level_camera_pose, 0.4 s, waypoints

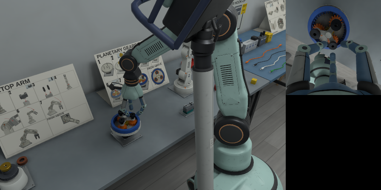R -54 663 814, -1 100 0, 70 1 71, 39, tips 0 -27 146, 25 16 148, -23 11 147. Base. Camera 1586, -1 58 82, 100 1 0
R487666453499600500570501571039t500500500i500500500m500500500 B500500500

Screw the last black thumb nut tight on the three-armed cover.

R487665454499600500515500599034t500501500i497497499m501502500
